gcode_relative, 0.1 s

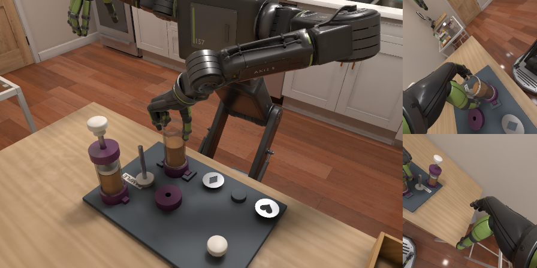R 356 -209 323, -1 0 -100, 100 0 -1, 96, tips 15 -12 123, 21 106 124, 4 106 125, -13 107 122, -28 104 102. L 452 102 151, 1 -1 -100, 10 100 -1, 61, tips 17 -9 125, 25 -85 126, 6 -85 125, -10 -42 56, -22 -41 51. Base. Camera 935 500 615, -66 -43 -61, -55 84 0

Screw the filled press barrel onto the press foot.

T1 G91 G1 X-0.2 Y0.4 Z0.1
T2 G91 G1 X-0.1 Y0.3 Z0.0 A0.0 B0.0 C0.0 S67.5
T2 M100 (thumb) -0.6 -1.9 0.1
T2 M100 (index) -0.1 3.2 0.1
T2 M100 (middle) 0.0 2.0 0.1
T2 M100 (ring) 0.0 1.4 4.0
T2 M100 (little) 0.9 1.3 3.7
